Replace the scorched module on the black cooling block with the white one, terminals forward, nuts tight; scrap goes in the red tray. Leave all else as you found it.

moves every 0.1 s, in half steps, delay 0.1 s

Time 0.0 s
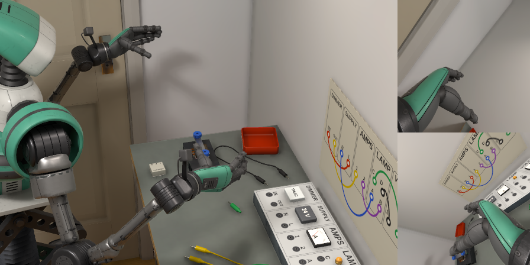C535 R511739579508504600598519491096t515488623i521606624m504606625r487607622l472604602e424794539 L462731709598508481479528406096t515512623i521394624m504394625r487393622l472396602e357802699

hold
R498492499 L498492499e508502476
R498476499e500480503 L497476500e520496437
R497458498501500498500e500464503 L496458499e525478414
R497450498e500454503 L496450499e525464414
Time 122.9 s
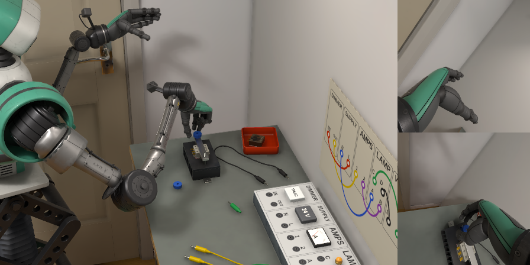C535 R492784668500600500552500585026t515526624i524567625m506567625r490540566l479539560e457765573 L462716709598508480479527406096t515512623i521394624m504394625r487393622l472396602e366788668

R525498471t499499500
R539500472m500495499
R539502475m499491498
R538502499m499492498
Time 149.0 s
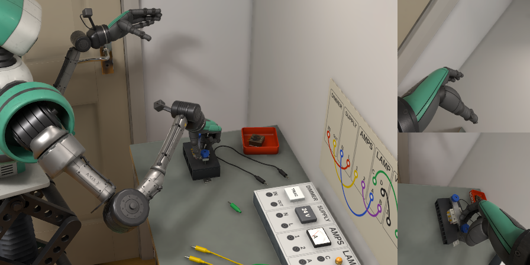C535 R498784644500600500552500585027t514525624i524567625m506567625r490540566l478539559e454763551 L462716709598508480479528406096t515512623i521394624m504394625r487393622l472396602e366788668

R532500491t500501500
R534502498t497499500m499496499
hold
hold
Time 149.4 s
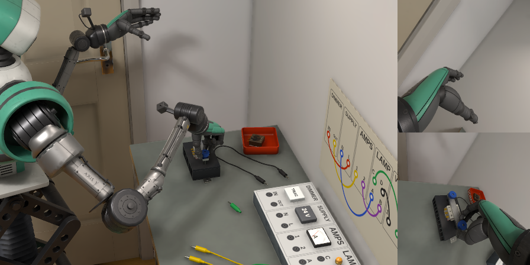C535 R502784642499600500552500585025t516527624i524567625m506567625r490540566l478539559e454762550 L462716709598508480479528406096t515512623i521394624m504394625r487393622l472396602e366788668

hold
hold
hold
R494498491
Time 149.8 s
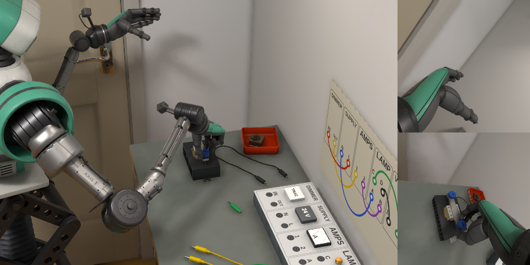C535 R501784642500600500552500585026t515526624i524567625m506567625r490540566l478539559e454762550 L462716709598508480479528406096t515512623i521394624m504394625r487393622l472396602e366788668

R492498481
R507498475
R524500475
R536500499
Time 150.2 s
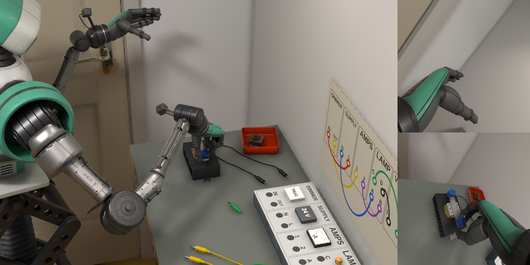C535 R501784640499600501552500586030t515526624i526573626m506569626r490540566l478539559e453762547 L462716709598508481479527406096t515512623i521394624m504394625r487393622l472396602e366788668

R534502528i497492499
R505502536
R475498526i500499500
R461498525t501501500i501501500
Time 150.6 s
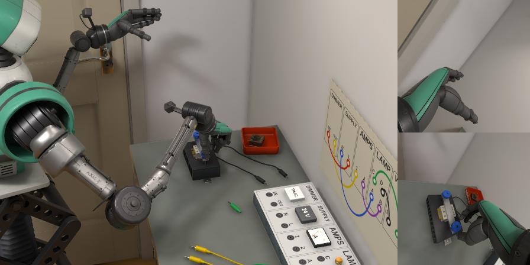C535 R506784643499600500552500585026t512525624i523566625m506567625r490540566l478539559e456762552 L462716709598509480479528406096t515512623i521394624m504394625r487393622l472396602e366788668

R457498523t506502500
R454498501t513503501i500501500
R455498476t519505501
R490498467
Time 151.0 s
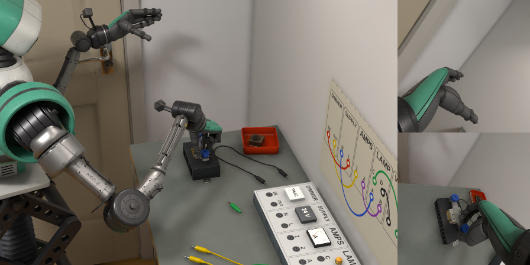C535 R498784644499600500552500586027t513525624i524567625m506567625r490540566l478539559e454763551 L462716709598508480479528406096t515512623i521394624m504394625r487393622l472396602e366788668

R523498473t500501500m500499500
R540502470t497499500
R546502469m499492498
R542502497m499491497
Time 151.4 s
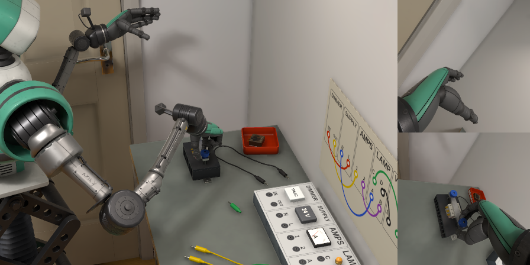C535 R501784640499600501551500586029t516527624i525570626m507573627r490540566l478539559e453762547 L461716710598508481479527406096t515512623i521394624m504394625r487393622l472396602e366788668

R540500523i497495499m500493498
R506502535t499500500m500499500
R477500527m500502501
R461498525m500503501
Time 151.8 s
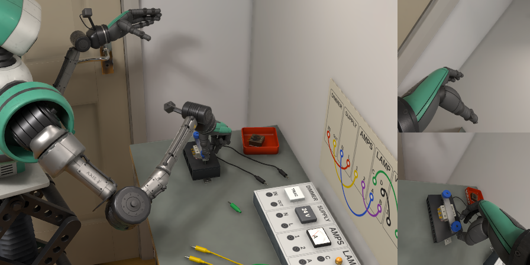C535 R506784643499600500552500585025t512525624i523567625m506564625r490540566l478539559e456762552 L462716709598509480479528406096t515512623i521394624m504394625r487393622l472396602e366788668

R459498524t506502500
R454498501t513503501
R457498477t518504502
R495498476t513504500
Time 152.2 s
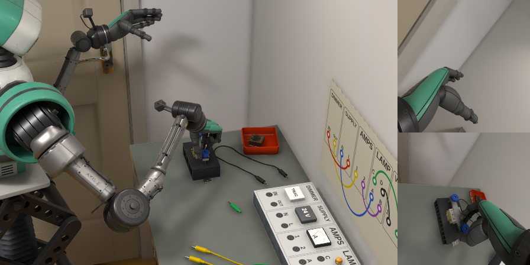C535 R498784644499600500552500586027t513525624i523567625m506567625r490540566l478539559e454763551 L462716709598509480479528406096t515512623i521394624m504394625r487393622l472396602e366788668

R530498490t501501500
R532500497t497499500
R516502499m500497499
Rm500499500
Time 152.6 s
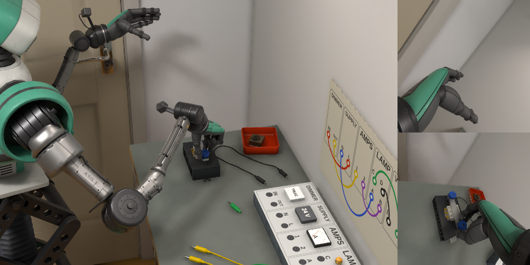C535 R501784642499600500552500585025t516527624i523567625m506567625r490540566l478539559e454762550 L462716709598508480479528406096t515512623i521394624m504394625r487393622l472396602e366788668

hold
hold
hold
Rt500505500i500496500m500494500
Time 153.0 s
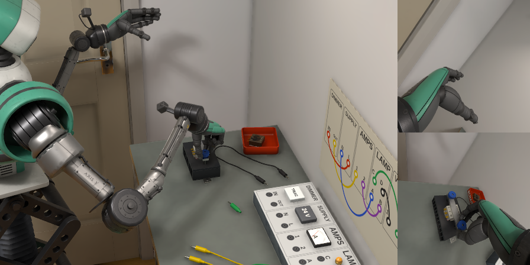C535 R501784642500600500552500585025t515526625i523567625m506567626r490540566l478539559e454762550 L462716709598508480479528406096t515512623i521394624m504394625r487393622l472396602e366788668

hold
Rt500505500i500496500m500494500
Rt499500500i500495500m500500499
Rt500502499i500497500m500497499
Rt501516495i499495498m499491496r500500499
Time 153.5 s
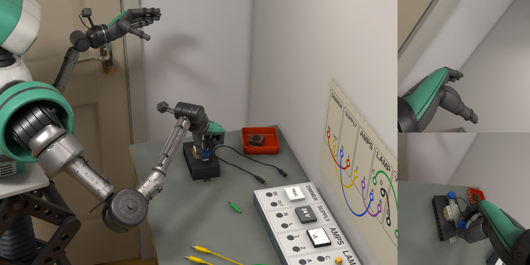C535 R502784643500600500552500585019t515529625i524562626m506564626r490540566l478539559e454762550 L462716709598508480479528406096t515512623i521394624m504394625r487393622l472396602e366788668

R501500498500502500500t503527490i498490496m499485494r500500497l501500497
R500498500498516499500t503528489i498489495m499485493
R500498500498532499500t503527490r500500497
R500498500501540498500t504529488i498487495m500484493r500500497l501501497
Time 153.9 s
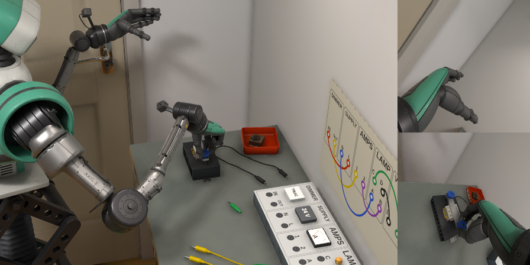C535 R501784642500600500559501581015t514532624i523561625m506562625r490540563l479539557e454762550 L462716709598508480479528406096t515512623i521394624m504394625r487393622l472396602e366788668

R501498498501538498500t506533486i498486495m500482492r500500497
R501498498500530500500t508536483i497485494m499481490r500500497l500501498
R501498498498520499500m498480490r500500497l500500498
R501498498498514499500t511536483l500500498
